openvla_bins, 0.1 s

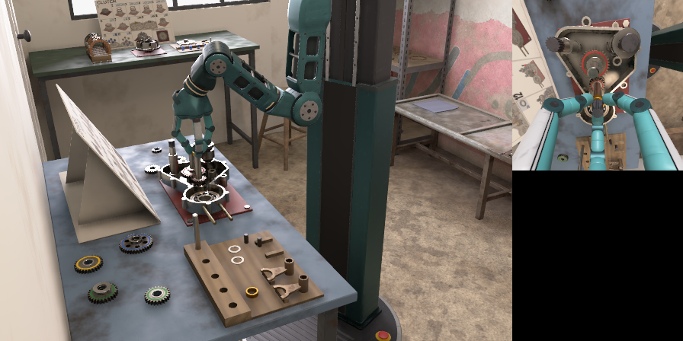R -150 -54 1321, 4 90 44, 97 7 -22, 18, tips 0 -17 152, 15 9 152, -15 9 152. Base. Camera 1451, -3 -90 -43

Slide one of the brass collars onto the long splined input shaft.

128 139 133 128 128 128 6 128 128 128 128 128 128 128 128 128 128 128 128
